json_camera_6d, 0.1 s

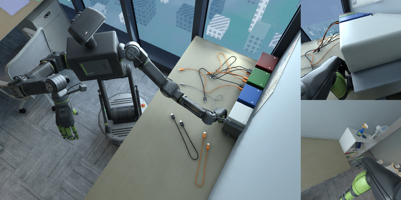R -334 113 1094, 8 44 89, 10 89 -45, 96, tips 15 -12 123, 21 106 124, 4 106 125, -13 107 122, -28 104 102. L 481 126 1570, 44 54 71, -43 83 -36, 0, tips 12 -37 105, 18 -56 109, 6 -45 63, -10 -44 56, -22 -42 51. Base. Camera 1526, -8 -44 -89
{"right": {"position": [-0.334, 0.113, 1.094], "rotation": [0.991, -0.130, -0.027, 0.104, 0.888, -0.448], "gripper": 0.096, "thumb": [0.015, -0.012, 0.123], "index": [0.021, 0.106, 0.124], "middle": [0.004, 0.106, 0.125], "ring": [-0.013, 0.107, 0.122], "little": [-0.028, 0.104, 0.102]}, "left": {"position": [0.481, 0.126, 1.570], "rotation": [0.784, 0.151, -0.602, -0.434, 0.827, -0.358], "gripper": 0.000, "thumb": [0.012, -0.037, 0.105], "index": [0.018, -0.056, 0.109], "middle": [0.006, -0.045, 0.063], "ring": [-0.010, -0.044, 0.056], "little": [-0.022, -0.042, 0.051]}, "base": [0.000, 0.000, 0.000]}

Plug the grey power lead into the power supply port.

{"right": {"position": [-0.332, 0.114, 1.094], "rotation": [0.991, -0.128, -0.025, 0.104, 0.889, -0.446], "gripper": 0.096, "thumb": [0.015, -0.012, 0.123], "index": [0.021, 0.106, 0.124], "middle": [0.004, 0.106, 0.125], "ring": [-0.013, 0.107, 0.122], "little": [-0.028, 0.104, 0.102]}, "left": {"position": [0.487, 0.129, 1.567], "rotation": [0.778, 0.150, -0.610, -0.440, 0.823, -0.359], "gripper": 0.000, "thumb": [0.021, -0.060, 0.090], "index": [0.025, -0.031, 0.090], "middle": [0.006, -0.045, 0.063], "ring": [-0.011, -0.043, 0.056], "little": [-0.022, -0.041, 0.051]}, "base": [0.000, 0.000, -0.001]}
